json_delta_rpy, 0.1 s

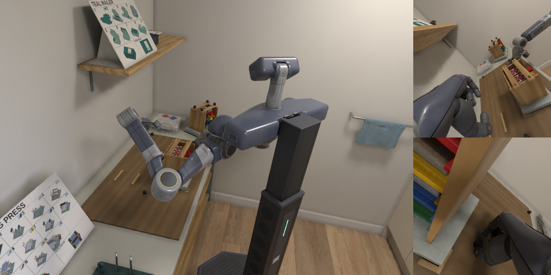R 547 9 26, 0 0 -100, 78 63 0, 6, tips 15 31 125, 15 61 126, 6 43 74, -10 40 65, -22 39 59. L 403 379 356, 18 -19 -97, -68 68 -26, 19, tips 16 -23 107, 17 -71 107, 6 -43 74, -10 -40 66, -21 -39 60. Base. Camera -642 948 1024, 65 -59 -48, -63 -77 9

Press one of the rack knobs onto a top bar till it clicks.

{"right": {"grip": 0.00, "thumb": {"thumb_x": 0.1, "thumb_y": 1.2, "thumb_z": -0.4}, "index": {"index_x": 0.2, "index_y": -1.8, "index_z": -0.5}}}
